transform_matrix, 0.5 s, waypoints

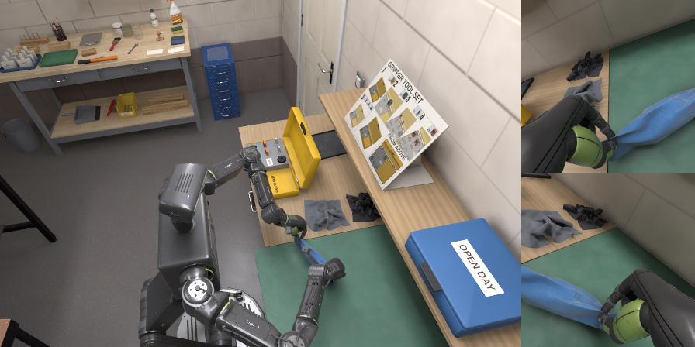R 525 -87 93, -8 21 -97, 94 34 0, 0, tips 16 39 122, 17 52 123, 7 45 63, -10 43 56, -22 42 51. L 456 92 94, 9 -21 -97, -94 -33 -1, 0, tips 16 -39 123, 16 -54 124, 7 -44 65, -10 -42 58, -21 -41 52. Base. Camera 207 -699 1397, 8 68 -73, 98 -18 -6
right matrix: -0.332 0.940 -0.078 0.525 0.916 0.341 0.211 -0.087 0.225 -0.002 -0.974 0.093; gripper: 0.000; thumb: 0.016 0.039 0.122; index: 0.017 0.052 0.123; middle: 0.007 0.045 0.063; ring: -0.010 0.043 0.056; little: -0.022 0.042 0.051
left matrix: 0.319 -0.944 0.086 0.456 -0.920 -0.330 -0.211 0.092 0.228 -0.012 -0.974 0.094; gripper: 0.000; thumb: 0.016 -0.039 0.123; index: 0.016 -0.054 0.124; middle: 0.007 -0.044 0.065; ring: -0.010 -0.042 0.058; little: -0.021 -0.041 0.052
base: 0.000 0.000 0.000

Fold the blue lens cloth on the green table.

right matrix: -0.330 0.940 -0.087 0.504 0.916 0.341 0.212 -0.093 0.229 -0.010 -0.973 0.073; thumb: 0.016 0.046 0.120; index: 0.018 0.046 0.121; ring: -0.011 0.042 0.056; little: -0.021 0.042 0.051
left matrix: 0.321 -0.944 0.077 0.434 -0.920 -0.330 -0.210 0.086 0.224 -0.004 -0.975 0.074; thumb: 0.016 -0.043 0.122; index: 0.017 -0.051 0.123; middle: 0.007 -0.045 0.065
